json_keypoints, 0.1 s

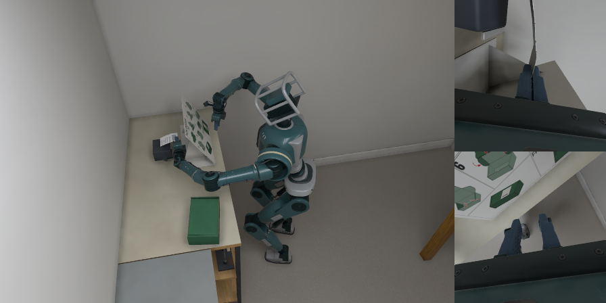R 427 -114 182, 13 -1 -99, -6 -100 0, 30. L 655 -12 133, 41 -91 0, -1 0 100, 0. Base. Camera -16 1348 1464, 18 -69 -70, -98 -22 -4
{"right": {"points": [410.8, -113.3, 301.0, 428.3, -89.5, 182.1, 425.1, -139.2, 182.1]}, "left": {"points": [605.1, 97.3, 133.0, 654.8, -11.9, 143.5, 654.9, -11.9, 123.1]}, "base": [0.0, 0.0, 0.000]}

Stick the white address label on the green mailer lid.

{"right": {"points": [410.7, -113.0, 301.1, 428.2, -89.0, 182.2, 425.0, -139.2, 182.2]}, "left": {"points": [585.5, 143.7, 161.3, 635.5, 34.1, 164.1, 635.1, 35.3, 143.8]}, "base": [0.0, -0.1, 0.000]}
